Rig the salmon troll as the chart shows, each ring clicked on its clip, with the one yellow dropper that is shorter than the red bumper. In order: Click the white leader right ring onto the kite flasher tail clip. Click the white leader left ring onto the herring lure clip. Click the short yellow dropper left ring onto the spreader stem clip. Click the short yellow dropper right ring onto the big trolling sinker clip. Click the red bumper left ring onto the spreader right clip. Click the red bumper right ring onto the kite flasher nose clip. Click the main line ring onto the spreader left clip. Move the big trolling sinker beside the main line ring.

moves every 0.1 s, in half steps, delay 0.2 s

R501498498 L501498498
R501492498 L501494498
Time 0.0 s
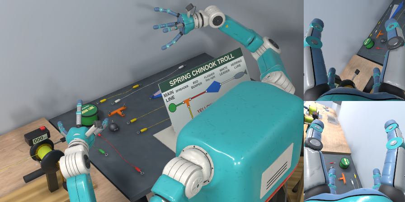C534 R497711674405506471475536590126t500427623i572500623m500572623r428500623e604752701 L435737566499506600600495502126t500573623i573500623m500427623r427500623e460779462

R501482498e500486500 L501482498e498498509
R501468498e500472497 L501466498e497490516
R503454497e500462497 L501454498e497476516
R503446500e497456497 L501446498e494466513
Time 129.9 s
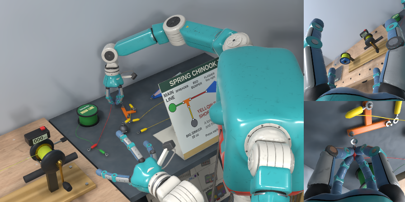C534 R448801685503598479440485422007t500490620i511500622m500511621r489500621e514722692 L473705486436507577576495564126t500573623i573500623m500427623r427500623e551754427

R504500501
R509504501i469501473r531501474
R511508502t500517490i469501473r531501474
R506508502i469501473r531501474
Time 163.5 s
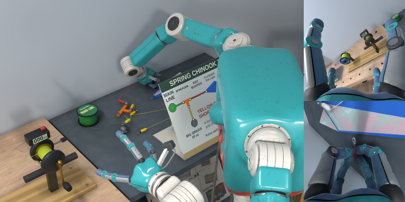C534 R490807733548570553415551511008t500491621i511500623m500512622r490500622e517721695 L473705486436507577576495564126t500573623i573500623m500427623r427500623e551754427

Rt500499500i501500500m500501500r499500500
Rt500498500i502500500m500502500r498500500
Rt500497500i503500500m500503500r497500500
Rm500503500
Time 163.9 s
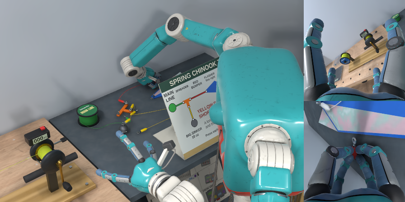C534 R490808733548570553415551511011t500489622i513500623m500513623r488500623e517721695 L473705486436507577576495564126t500573623i573500623m500427623r427500623e551754427

Rt500499499
Rm500503501
Ri503500500m500503501
Rm500504501
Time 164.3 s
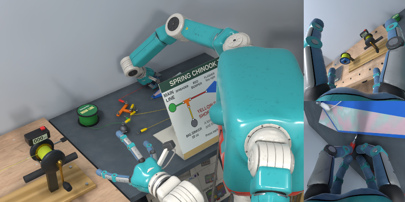C534 R490808733548570553415551511015t500486622i513500623m500514622r486500623e517721695 L473705486436507577576495564126t500573623i573500623m500427623r427500623e551754427

hold
Ri503500501m500504501
Rm500504501
Rm500505502
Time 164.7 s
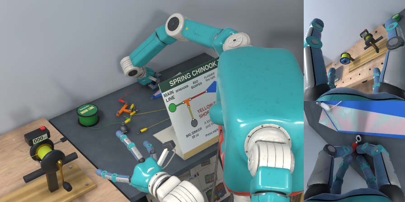C534 R490808733548570553415551511015t500487621i515500622m500515622r486500623e517721695 L473705486436507577576495564126t500573623i573500623m500427623r427500623e551754427

hold
R501496498498500503500t500496501i508500502m500509502r495500500
R501486496495504511500t500495501i509500501m500510502
R501480496489510524500t500495501i509500501m500510502
R506482502480518540500t500497501i503500501m500503501
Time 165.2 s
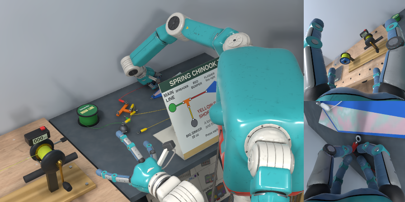C534 R490807733547571552414549511020t500484622i517500623m500518622r484500623e518720696 L473705486436507577576495564126t500573623i573500623m500427623r427500623e551754427

R511484505472524551500i499500500m500497500r498500500
R513486506467528555500i497500500
R513486506464530553500m500496499
R514488507461532551500
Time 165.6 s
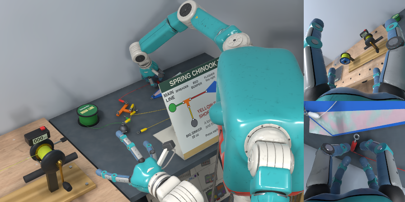C534 R491804733528590534404523518029t500481623i522500624m500523624r481500623e529712703 L473705486436507577576495564126t500573623i573500623m500427623r427500623e551754427

R518488510461530546500m500499500
R523488513468524536500
R520490513479516524500
R510494507489508512500
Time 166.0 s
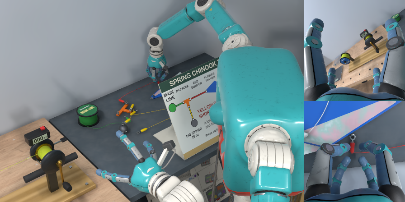C534 R493802734498600504407497537026t500480623i520500623m500520623r480500623e547705710 L473705486436507577576495564126t500573623i573500623m500427623r427500623e551754427

hold
hold
hold
R500512500i498500499m500498499
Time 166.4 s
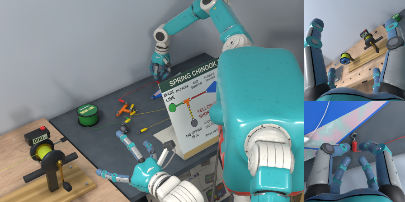C534 R495802735490599497410493543026t500480623i520500623m500520623r480500623e552704711 L473705486436507577576495564126t500573623i573500623m500427623r427500623e551754427

R498526499500498500500t500504498i492500497m500492497r506500498
R498528499t500501500i498500500m500498500r502500500
R498522499t500503499i495500498m500495498r505500498
R498518499t500508497i489500495m500490495r511500495
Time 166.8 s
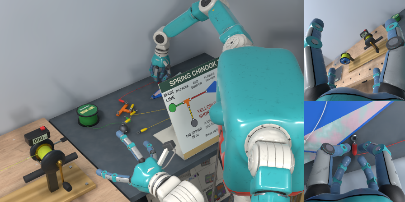C534 R495805735491600497409493542021t500482622i516500622m500516622r482500622e550706711 L473705486436507577576495564126t500573623i573500623m500427623r427500623e551754427

R500512500t500499501i502500501m500502501r499500501
R500506500
Ri508500503m500507503r494500503
Rt500496502
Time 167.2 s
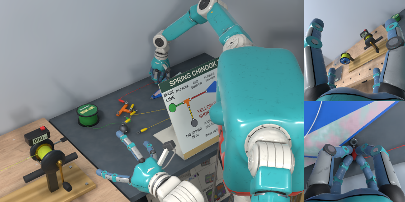C534 R494809735490599497409493542015t500485622i513500621m500514621r486500621e549709710 L473705486436506577576495564126t500573623i573500623m500427623r427500623e551754427

Rt500495502i502500501m500502501
Ri500500501
Rt500495502i499500500
Rt500495503m500499500r497500502
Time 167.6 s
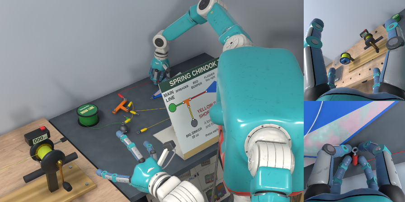C534 R494809735490599497409493542022t500484622i519500623m500519623r483500622e549709710 L473705486436506577576495564126t500573623i573500623m500427623r427500623e551754427

Rt500494503
hold
Rt500494502
Rr497500501
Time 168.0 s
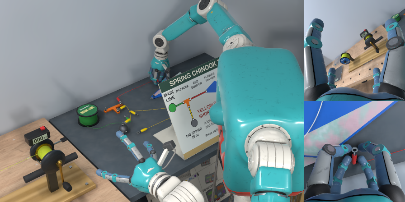C534 R494809735490599497409492542022t500483623i518500623m500518624r482500623e549709710 L473705486436506577576495564126t500573623i573500623m500427623r427500623e551754427

Rt500493502
hold
Rr497500501
hold
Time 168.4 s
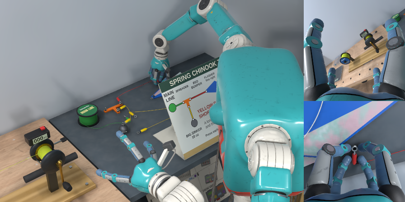C534 R494809735490599497409492542023t500482623i518500623m500518624r482500623e549709710 L473705486436506577576495564126t500573623i573500623m500427623r427500623e551754427

R504500501499500502500r497500501
R504492501497500505500t500493503i501500500m500501500r496500501
R506484506494500513500t500493502m500502500r495500501
R507478512492500523500r499500500
R508474517493500522500t500503499i501500500r501500499
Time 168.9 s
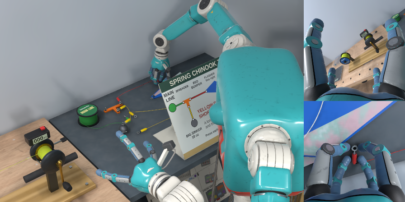C534 R494808735489599496410491542027t500478624i518500623m500518624r480500624e550708711 L473705486436507577576495564126t500573623i573500623m500427623r427500623e551754427

R507476519497500512500t500505498r502500499
R502484516
hold
hold
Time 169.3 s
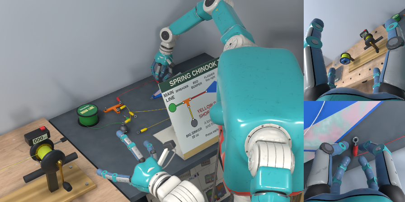C534 R495804738476597492411482543029t500478624i520500623m500520624r479500623e555706711 L473705486436506577576495564126t500573623i573500623m500427623r427500623e551754427

R502500501
R498510499498502503500
R494520498498506506500
R492522497
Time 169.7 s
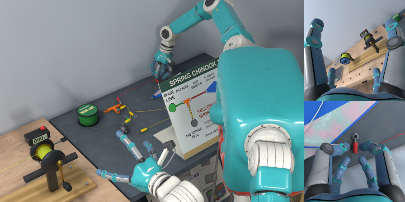C534 R495803739476597491411482543027t500479623i520500623m500520624r480500623e555706711 L473705486436507577576495564126t500573623i573500623m500427623r427500623e551754427

R494520498499502502500
R494514498
R497510498e485504497
R497510498e488506499
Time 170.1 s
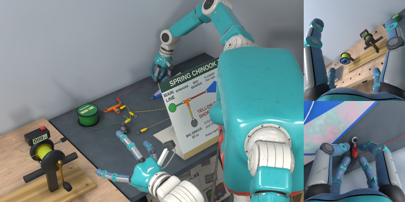C534 R493808738473596491413480545027t500480623i520500623m500520624r480500623e553709711 L473705486436507577576495564126t500573623i573500623m500427623r427500623e551754427

hold
hold
Rt500498502r499500501
Rt500501502i495500500m500495500r503500501
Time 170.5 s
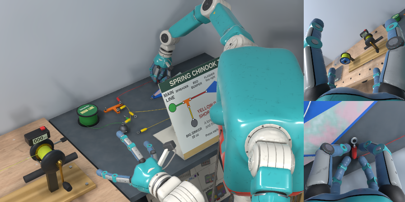C534 R493808738473596491413480545025t500481622i520500623m500520624r481500623e552710711 L473705486436506577576495564126t500573623i573500623m500427623r427500623e551754427

Rt500503501m500494500
R498510499t500504501i494500500m500494500r504500501
Rt500504500i494500499m500494499r505500500
Rt500503501i494500500m500494500r504500501
Rt500500501i499500500m500496500r504500501
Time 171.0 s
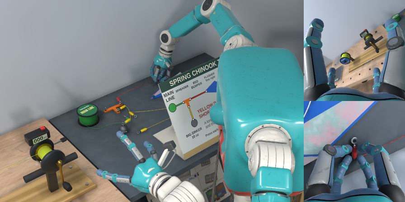C534 R493808738473596491413480545016t500486622i515500624m500515624r485500623e552710711 L473705486436506577576495564126t500573623i573500623m500427623r427500623e551754427

Rt500503498i491500495m500491495r506500496
Rt500504497i490500494m500490494r506500496
Ri491500495m500492495
Rt500503499i493500497
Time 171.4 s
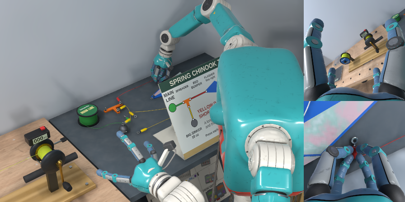C534 R493808739473596491413480545011t500488622i513500623m500512624r488500623e552710711 L473705486436506577576495564126t500573623i573500623m500427623r427500623e551754427

hold
hold
R499492497
R499478494
R494464484501494496500t500504498i493500496m500492496r508500496
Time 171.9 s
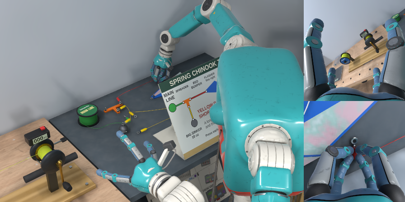C534 R493809738473596491413480545009t500489622i512500623m500512623r488500622e552710711 L473705486436506577576495564126t500573623i573500623m500427623r427500623e551754427

R489458466505488489500t500505497i492500495m500491495r509500495
R480468443507482483500t500506497i490500495m500490495r510500495
R473482426507478483500i489500494m500488494r512500494
R472492423501478498500t500507496i488499493m500487493r513499493
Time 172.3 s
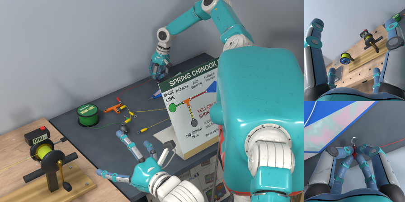C534 R491802733479597492410484540009t500489622i511500622m500511623r488500622e553705711 L473705486436506577576495564126t500573623i573500623m500427623r427500623e551754427

R477496434493480514500t500508495i487499492m500486492r514499492
R486504449490484515500t500509495i486499492m499485491r515499491
R489510466493490510500i483500490m500483490r516500491
R493508481t500510494i482500489m500482489r517500490
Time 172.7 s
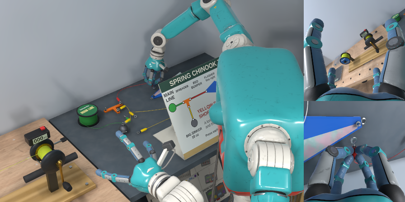C534 R486801718479597488405483525009t500489622i511500622m500511623r488500622e552703711 L473705486436507577576495564126t500573623i573500623m500427623r427500623e551754427

R499502494499498502500t500511494i481500488m500481488r518500489
Rt500512493i480500487m500479487r519500488
Ri479500487m500478486r521500487
R501498498t500513492i478500485m500477485r522500486
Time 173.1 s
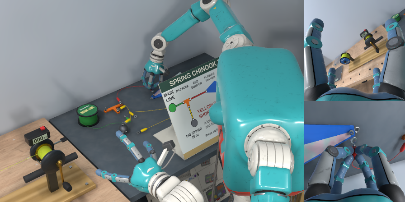C534 R485802715477596485405480522009t500489622i511500622m500511623r488500622e552704711 L473705486436507577576495564126t500573623i573500623m500427623r427500623e551754427

R502500494t500514491i477500484m500476484r523500485
R504504491t500515491i476500483m500475483r524500484
R506506492
R506508494499500502500
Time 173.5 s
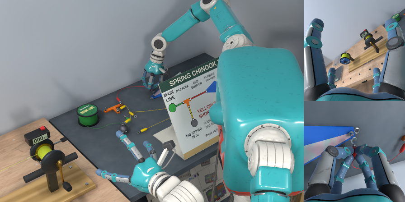C534 R485803714477596485405480522009t500489622i511500622m500511623r488500622e552704711 L473705486436507577576495564126t500573623i573500623m500427623r427500623e551754427

R504510498
R500510500
R500510500
R500510500
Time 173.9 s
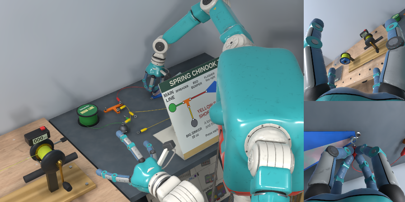C534 R486805713476596484405480523009t500489622i511500622m500511623r488500622e552705711 L473705486436507577576495564126t500573623i573500623m500427623r427500623e551754427

hold
hold
hold
R503504499508500503500t500517489i473500480m500472479r526500481
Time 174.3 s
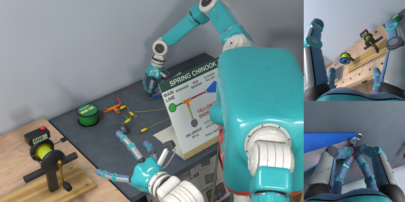C534 R485807713476596484405480523009t500489622i511500622m500511623r488500622e551706711 L473705486436507577576495564126t500573623i573500623m500427623r427500623e551754427

R504510498516500508500t500517488i472500479r527500480
R504512498518500510500t500518487i471500477m500470476r529500477e497490498
R504514498515500510500t500520485i468500473m500467472r532500473
R504516498513500509500t500521484i466500469m500464467r534500469
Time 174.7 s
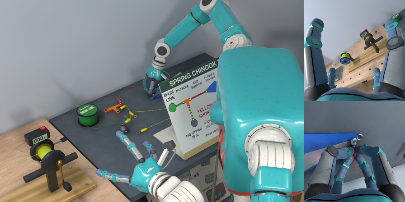C534 R485807713472596491406474521007t500491621i511500622m500511623r489500622e551705711 L473705486436506577576495564126t500573623i573500623m500427623r427500623e551754427

R504518498512498508500t500522483i465500468m500463465r536500467
R504520498509498504500
R504520498
R504520498503500499500
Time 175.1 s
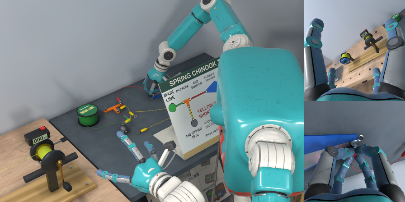C534 R485808713465594499408466518006t500491619i510500621m500511623r489500622e552703711 L473705486436506577576495564126t500573623i573500623m500427623r427500623e551754427

R503518499501500498500
R503514502494500491500
R501506506486500485500
R501498506485500487500
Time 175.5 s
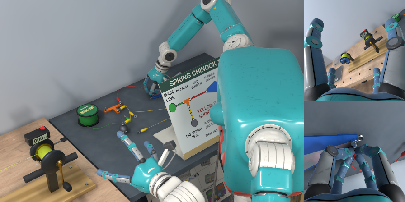C534 R485808712465594499408466519007t500491619i510500621m500511623r489500623e552703711 L473705486436506577576495564126t500573623i573500623m500427623r427500623e551754427

R501488506488500492500
R501486503t500521485i467500471m500465469r534500470
R500490500498500499500t500516490i473500480m500471478r527500479
Rm500472478
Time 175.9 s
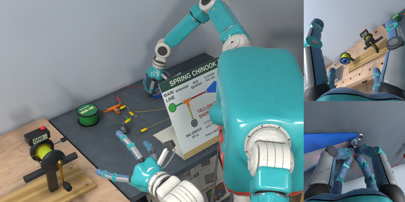C534 R486807713473596490406475522007t500491620i510500621m500511623r489500622e551704711 L473705486436507577576495564126t500573623i573500623m500427623r427500623e551754427

hold
R499496502
R500484510
R503474521502498501500
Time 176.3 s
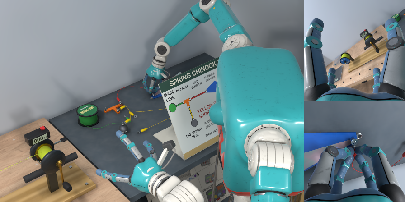C534 R485806713473596489405476522007t500491620i510500622m500511623r489500622e551704711 L473705486436507577576495564126t500573623i573500623m500427623r427500623e551754427

R506478541512484496500
R511488556524466490500
R510496553536454483500
R511500544543450476500
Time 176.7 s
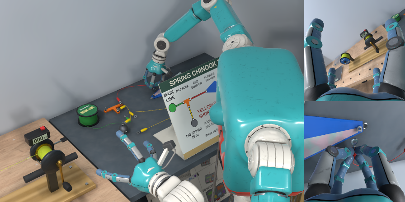C534 R486803719476597493404477512007t500491620i510500622m500511623r489500622e553703711 L473705486436506577576495564126t500573623i573500623m500427623r427500623e551754427

R513502538545450470500t500519487i470500475m500469474r530500475
R514504536542450466500t500521484i467500471m500466470r532500471
R519508540543454461500t500523482i464500467m500464466r535500467
R525510541540460459500
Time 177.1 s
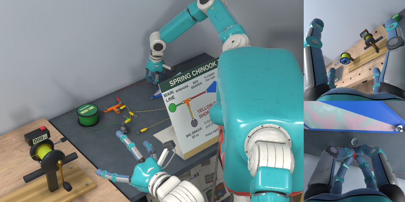C534 R489803729493598517404498472007t500491620i510500622m500511623r489500622e549704710 L473705486436507577576495564126t500573623i573500623m500427623r427500623e551754427

R527514538527474470500
R525518531515488486500t500519487i469500474m500468474r530500475
R518514520t500516490i473500479m500472479r526500480
R508504506503500499500
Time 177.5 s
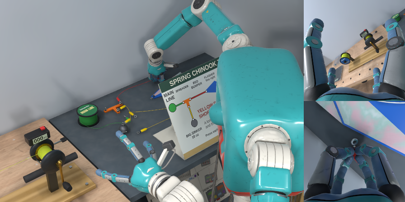C534 R494806738508591540417529452007t500491620i510500622m500511623r489500622e543707709 L473705486436507577576495564126t500573623i573500623m500427623r427500623e551754427

hold
hold
hold
R500498500
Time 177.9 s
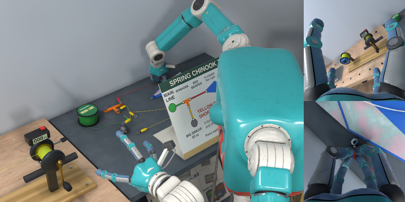C534 R496808740509590542418530452007t500491620i510500622m500511623r489500622e543708709 L473705486436507577576495564126t500573623i573500623m500427623r427500623e551754427

hold
hold
hold
hold
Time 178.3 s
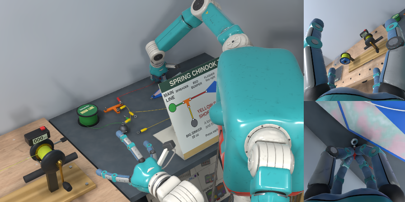C534 R496808740509590542418530452007t500491620i510500622m500511623r489500622e543708709 L473705486436507577576495564126t500573623i573500623m500427623r427500623e551754427

R502500501500490500500t500512493i478500485m500479486r520500487
R503500502500478500500t500508495i483499489m500484490r515499491
R505500503500474500500t500506497i487499492m500488493r511499494
R504498505500474500500t500504498i491500495m500492496r507500496
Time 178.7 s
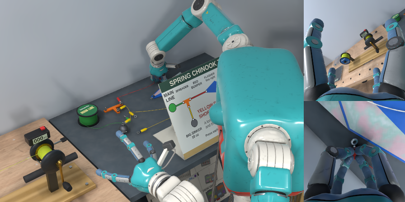C534 R496808740507590542420530448007t500490620i510500622m500511623r489500622e543708709 L473705486436507577576495564126t500573623i573500623m500427623r427500623e551754427

R503498502500484500500t500502500i496500499m500497499r502500499
Rt500500499i500500499m500501500r499500500
Rt500499500i502500500m500502500r498500500
Rt500498500i503500500m500503500r497500500
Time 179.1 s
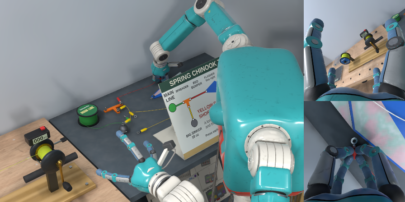C534 R496808741500590543429530437009t500489621i511500623m500512623r488500623e546707710 L473705486436507577576495564126t500573623i573500623m500427623r427500623e551754427

Rt500498500i502500500r498500500
Rt500500499
R500498500m500502500
R500496500497500501500t500498500i504500500m500506500r496500500
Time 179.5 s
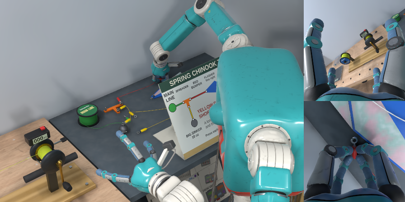C534 R496808741501590543428530437013t500487621i514500622m500513623r486500623e546707710 L473705486436507577576495564126t500573623i573500623m500427623r427500623e551754427

R500488500490500500500t500495501i505500500m500508500r495500500
R502478501480500501500t500494502i505500501m500507501
R504478505462500499500t500495502m500503501
R504482508448500499500e517510504
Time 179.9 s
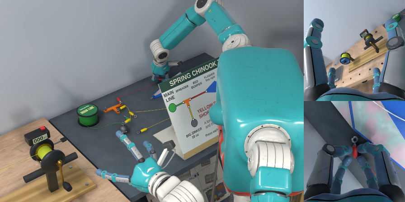C534 R496807740500592538428527436021t500485621i517500622m500519622r482500623e546706710 L473705486436507577576495564126t500573623i573500623m500427623r427500623e551754427

R502486511448500501500t500498501i501500500m500499500e509524504
R504490512457500503500i501500500
R501492506473498504500
R500496500489498502500
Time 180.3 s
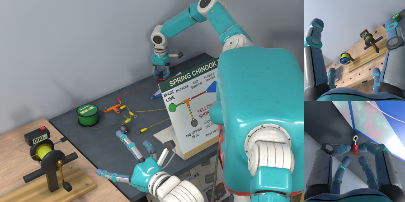C534 R497804742501600505428504431026t500481623i519500623m500520623r481500623e549708711 L473705486436507577576495564126t500573623i573500623m500427623r427500623e551754427

hold
hold
R501502498498494499500
R501504498496488499500
